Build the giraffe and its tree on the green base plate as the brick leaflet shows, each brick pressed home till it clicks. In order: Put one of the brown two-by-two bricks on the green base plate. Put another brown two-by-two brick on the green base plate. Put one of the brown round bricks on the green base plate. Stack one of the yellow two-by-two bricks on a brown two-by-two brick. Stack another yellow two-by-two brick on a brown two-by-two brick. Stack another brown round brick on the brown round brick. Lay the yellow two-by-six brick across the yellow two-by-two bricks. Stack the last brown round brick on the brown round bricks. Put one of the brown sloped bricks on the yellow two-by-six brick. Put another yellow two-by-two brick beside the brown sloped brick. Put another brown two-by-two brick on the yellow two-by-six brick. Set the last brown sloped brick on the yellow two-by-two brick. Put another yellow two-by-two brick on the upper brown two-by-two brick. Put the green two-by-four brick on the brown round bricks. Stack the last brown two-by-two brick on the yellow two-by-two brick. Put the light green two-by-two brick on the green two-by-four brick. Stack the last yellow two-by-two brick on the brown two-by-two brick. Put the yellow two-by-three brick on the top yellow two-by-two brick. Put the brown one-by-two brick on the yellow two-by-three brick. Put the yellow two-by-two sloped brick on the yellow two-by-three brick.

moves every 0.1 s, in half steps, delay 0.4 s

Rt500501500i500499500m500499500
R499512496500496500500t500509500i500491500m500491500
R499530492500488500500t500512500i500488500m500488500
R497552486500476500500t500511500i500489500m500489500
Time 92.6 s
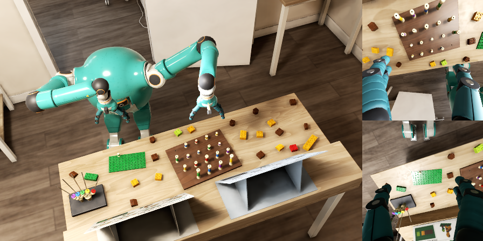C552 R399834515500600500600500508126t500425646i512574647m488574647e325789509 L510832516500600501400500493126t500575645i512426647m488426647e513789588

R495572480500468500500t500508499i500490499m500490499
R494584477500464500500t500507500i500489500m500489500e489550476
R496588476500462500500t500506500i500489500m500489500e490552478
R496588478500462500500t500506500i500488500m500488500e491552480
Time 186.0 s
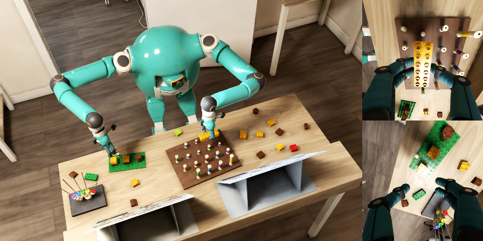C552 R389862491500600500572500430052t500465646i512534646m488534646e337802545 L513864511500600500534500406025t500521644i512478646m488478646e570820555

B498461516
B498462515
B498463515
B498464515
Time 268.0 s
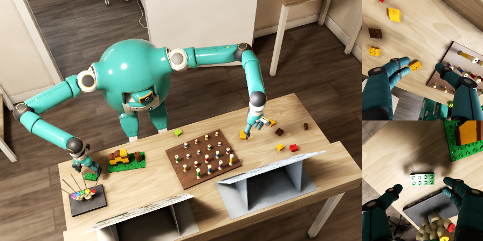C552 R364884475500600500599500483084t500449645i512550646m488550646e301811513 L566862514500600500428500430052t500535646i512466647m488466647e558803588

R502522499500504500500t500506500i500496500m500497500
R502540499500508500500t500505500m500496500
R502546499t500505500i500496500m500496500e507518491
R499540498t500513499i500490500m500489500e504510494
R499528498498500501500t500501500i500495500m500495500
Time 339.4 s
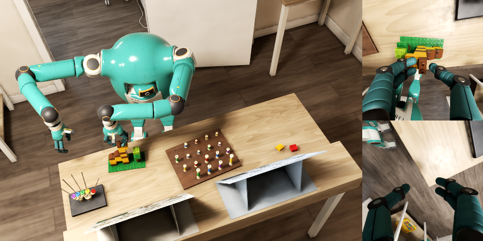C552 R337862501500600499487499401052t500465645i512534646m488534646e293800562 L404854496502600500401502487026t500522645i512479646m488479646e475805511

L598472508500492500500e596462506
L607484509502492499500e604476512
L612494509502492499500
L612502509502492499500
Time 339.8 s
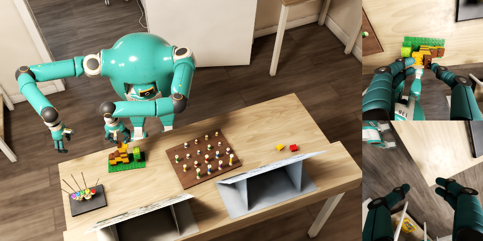C552 R337862501500600499487499401052t500465645i512534646m488534646e293800562 L408848496502600500401502486035t500527646i512474647m488474646e479802511

L613508509502492499500
L613510509500492500500
L612512509500492500500
L609514508502492499500
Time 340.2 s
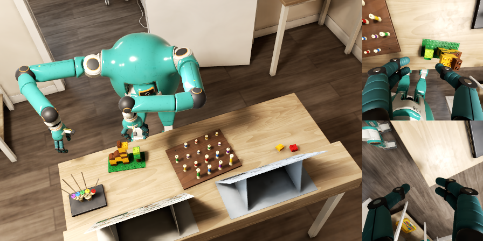C552 R337862501500600499487499401052t500465645i512534646m488534646e293801562 L431844498502600500402502480052t500535645i512466647m488466646e502797513

L609516508502492499500
L611518507500492500500
L612520509500492500500e577498574
L610520510502492499500e570494579
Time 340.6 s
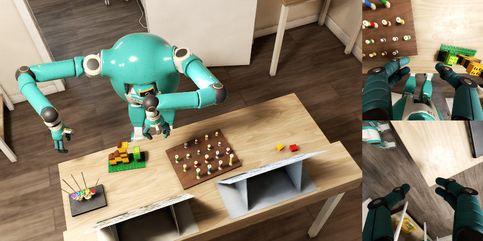C552 R337862501500600499487499401052t500465645i512534646m488534646e293801562 L455846500502600500403501474052t500535645i512466647m488466646e525799521

L609522508500492500500e563494582
L611524507500492500500
L612524509499492498500
L609524508499492498500
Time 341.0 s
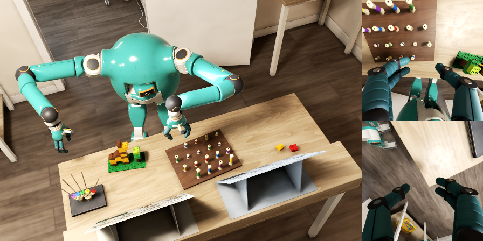C552 R337862501500600499487499401052t500465645i512534646m488534646e293801562 L479850501501600500405501468052t500535645i512466647m488466646e544800536

L609524508500492500500
L609526508500492500500
L610526510499492498500
L610526510499492498500
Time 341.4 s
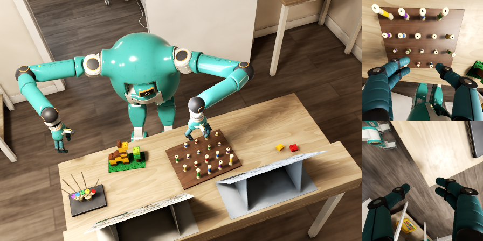C552 R337862501500600499487499401052t500465645i512534646m488534646e293801562 L503855503501600500407501463052t500535645i512466647m488466646e556799554

L609528508500492500500
L609530508500492500500
L610530510499492498500
L610528510499492498500
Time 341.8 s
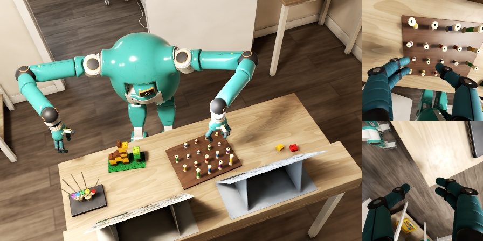C552 R337862501500600499487499401052t500465645i512534646m488534646e293801562 L523859504501600500409501458052t500535645i512466647m488466646e562796569

L608530511500492500500
L607532509500492500500
L607534509499492498500
L605534509499492498500
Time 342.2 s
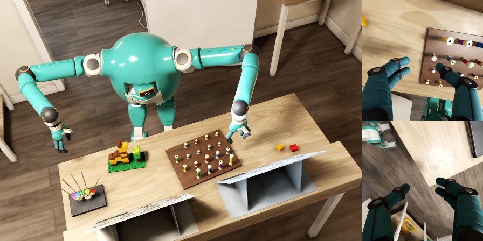C552 R337862501500600499487499401052t500465645i512534646m488534646e293801562 L549866506500600500412501452052t500535645i512466647m488466646e563794578

L605534509499492498500
L605534509499492498500
L594534507499494498500
L581532507499494498500
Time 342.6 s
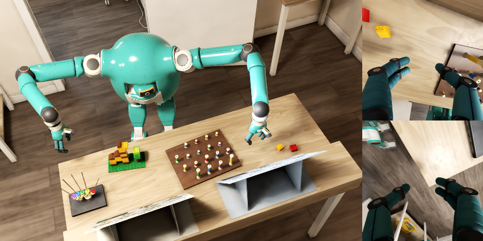C552 R337862501500600499487499401052t500465645i512534646m488534646e293801562 L573873507500600501415500447052t500535645i512466647m488466646e564795579

L557528505
L535522503e497516480
L517510500
hold
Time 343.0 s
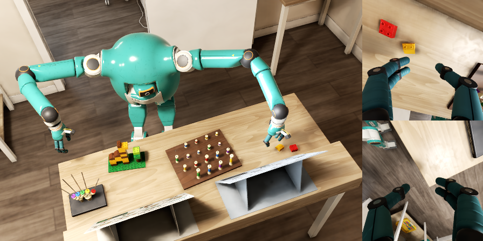C552 R337862501500600499487499401052t500465645i512534646m488534646e293801562 L594881509500600500418500442052t500535645i512466647m488466646e564801574

hold
hold
L499518503t500498500i500503500m500503500
L499538504t500494499i500504499m500504499
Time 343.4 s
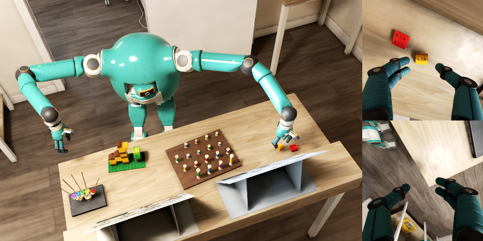C552 R337862501500600499487499401052t500465645i512534646m488534646e293800562 L603885509500600500419500441052t500535645i512466647m488466646e564805569

L499544503t500497500i500503500m500503500
L500538500t500495499i500504500m500504500
L500528500t500486496i500511498m500511498
L500516500t500496500i500504500m500504500
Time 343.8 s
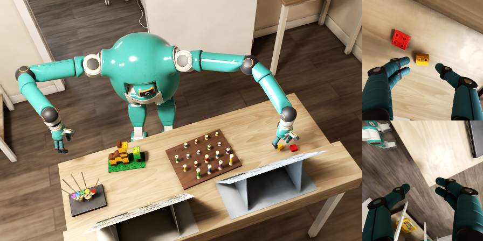C552 R337862501500600499487499401052t500465645i512534646m488534646e293800562 L603888510500600500419500441050t500534645i512467647m488467646e564806569

L500508500t500498500i500503500m500503500
Lt500492499i500508499m500507499
hold
Lt500486496i500511497m500511497
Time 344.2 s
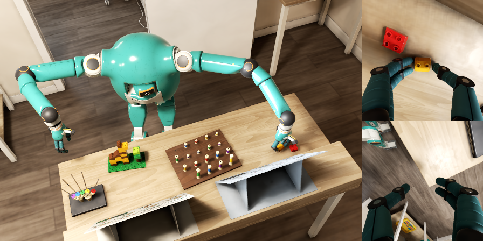C552 R337862501500600499487499401052t500465645i512534646m488534646e293801562 L603895510500600500420500441033t500524643i512474645m488474645e564809568

Lt500477490i500519494m500519494
Lt500473487i500522492m500522492
Lt500472486i500524491m500524491
hold
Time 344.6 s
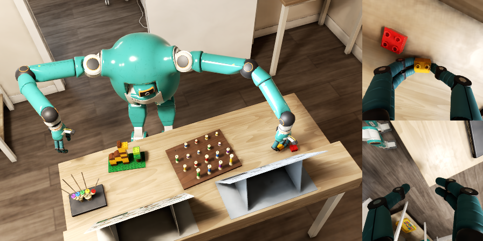C552 R337862501500600499487499401052t500465645i512534646m488534646e293800562 L603896510500600500419500441027t500522644i512477646m488477645e564810567

hold
L491482499
L478462499500502500500
L456448496500512500500
L432444492501524502500
L412446491501530502500
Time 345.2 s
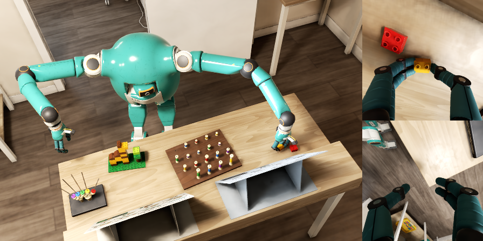C552 R337862501500600499487499401052t500465645i512534646m488534646e293800562 L603896510500600500420500441025t500521644i512478645m488478645e564810567

L401450490500534500500
L397454492500534500500
L397458492501534502500
L395464491501534502500
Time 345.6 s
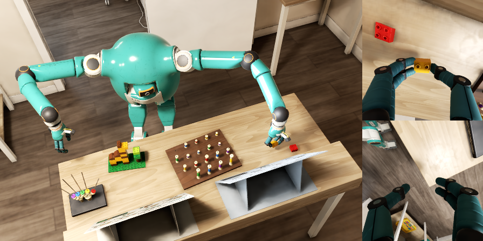C552 R337862501500600499487499401052t500465645i512534646m488534646e293800562 L592884509500600500413500451025t500521644i512478645m488478645e564802573

L392466489501534502500
L392468489501534502500
L393468491501534502500
L391470492501534502500
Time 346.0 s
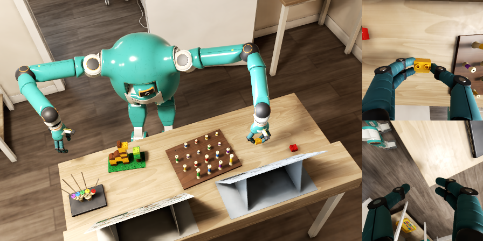C552 R337862501500600499487499401052t500465645i512534646m488534646e293801562 L573876508501600500404501471025t500521644i512478645m488478645e564795579

L390472490501534502500
L390474490501534502500
L390474490500534500500e491512450
L391476492500534500500e489514445
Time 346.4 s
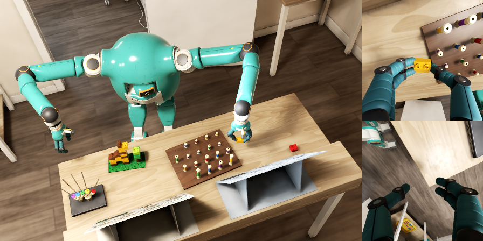C552 R337862501500600499487499401052t500465645i512534646m488534646e293801562 L550868507501600500400501496025t500521644i512478645m488478645e563794578

L390474490501534502500e483518434
L391478492501532502500e479522429
L390478490500534500500e470518421
L388480491500534500500
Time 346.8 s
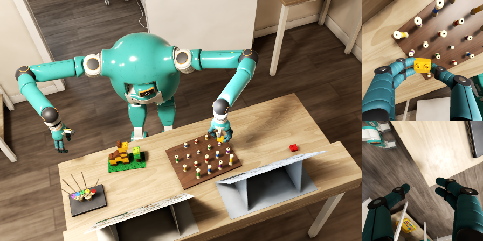C552 R337862501500600499487499401052t500465645i512534646m488534646e293801562 L523862505501600499403501525025t500521644i512478645m488478645e562797570

L388480491501534502500
L389482493501534502500
L391482492500534500500
L390482490500534500500e427504420
